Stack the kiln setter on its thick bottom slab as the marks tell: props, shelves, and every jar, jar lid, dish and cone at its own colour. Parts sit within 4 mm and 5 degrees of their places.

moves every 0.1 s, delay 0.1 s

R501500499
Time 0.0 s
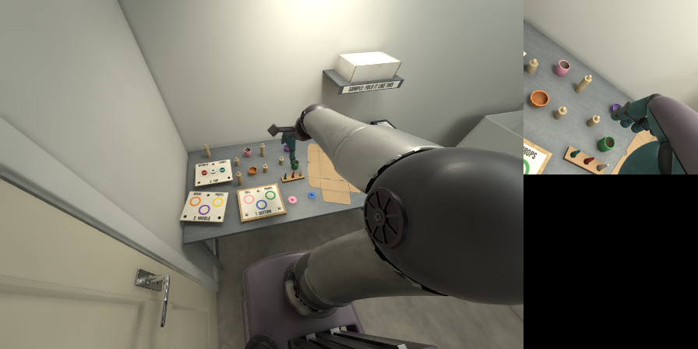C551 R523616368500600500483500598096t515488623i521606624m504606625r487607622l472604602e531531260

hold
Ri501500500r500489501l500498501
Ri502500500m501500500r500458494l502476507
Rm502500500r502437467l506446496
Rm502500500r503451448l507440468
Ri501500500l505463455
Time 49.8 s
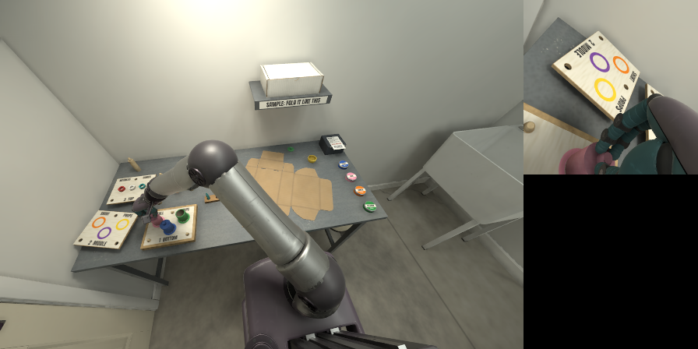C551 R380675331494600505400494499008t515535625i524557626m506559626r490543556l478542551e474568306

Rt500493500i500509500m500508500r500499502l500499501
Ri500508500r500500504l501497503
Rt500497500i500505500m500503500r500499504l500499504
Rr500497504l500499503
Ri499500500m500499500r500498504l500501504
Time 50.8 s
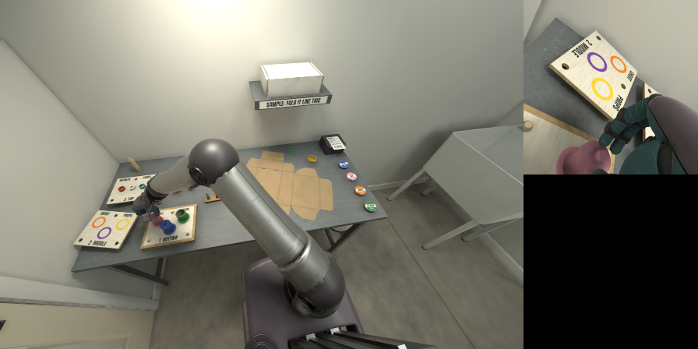C551 R382672332494600505400494500022t515528625i523566625m506566625r490540565l478540558e475566306

R557481542500510500500l501499501
R565487549499513500500e540480515
R568492551499514499500
R568495550499515499500r500501500
R568497550499515499500l500500501
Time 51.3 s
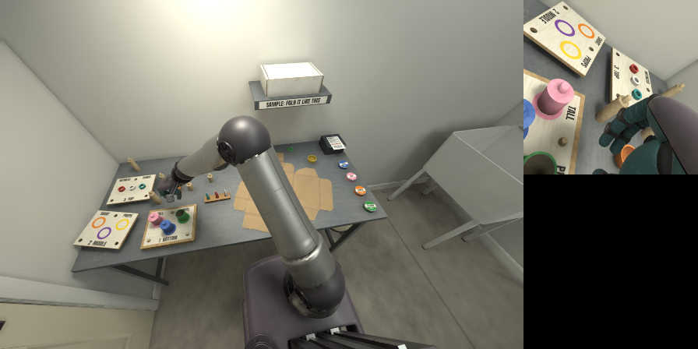C551 R405665350495600505402494517022t515528625i523566625m506566625r490540566l479539559e490557310

R568498551499516499500
R569500551500517499500
R569500551500518499500
R569501550499518500500
R568502551499518500500e524500509
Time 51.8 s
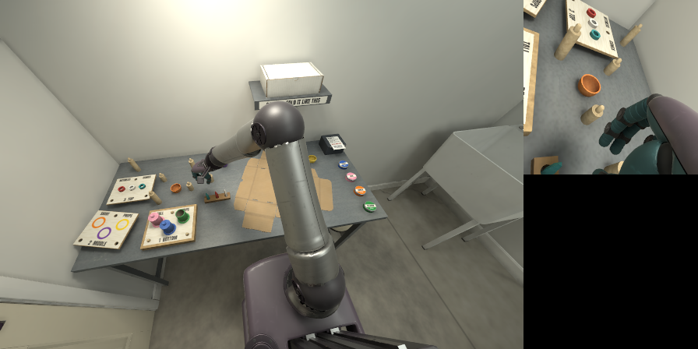C551 R434665372498600505408496540022t515528625i523566625m506566625r490540566l479539560e506553316

R568503551499519500500e520502509
R568503551499519499500e517503509
R568503551499519499500e517505511
R569504551499519499500e515508512
R568505551499519500500e512511514
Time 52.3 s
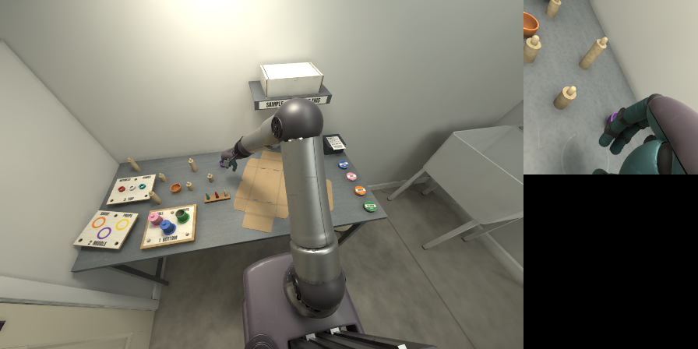C551 R465667396499600504424497565022t515528625i523566625m506566625r490540566l479539560e517555321

R568506550499519500500
R569506551500519500500
R568507551500519500500
R568507551500519500500
R568508551499518500500
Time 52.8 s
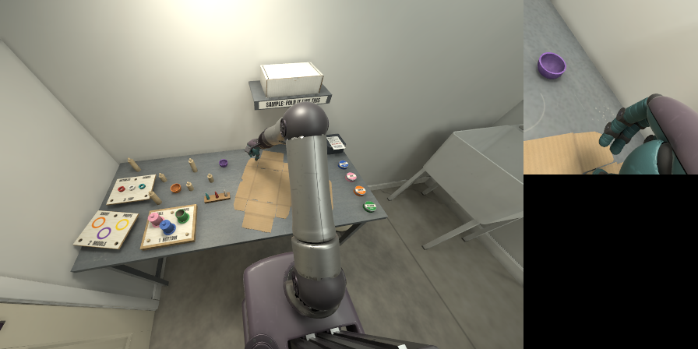C551 R490669415500600502443498582022t515528625i523566625m506566625r490540566l479539560e521559327

R568509550499517500500
R568510550499517500500
R567511550500516500500e507540527
R567513550500515500500
R566516549500514500500
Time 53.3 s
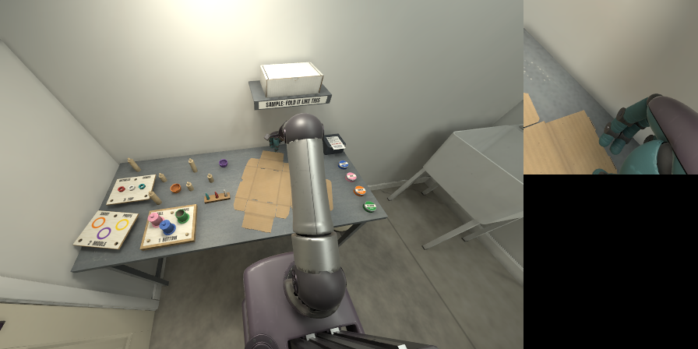C551 R519674437500600500465500594022t515528625i523566625m506566625r490540566l479539560e524572337

R565519548500513500500
R558522542500512500500
R545525533501509500500
R528521521501506500500
R514513510
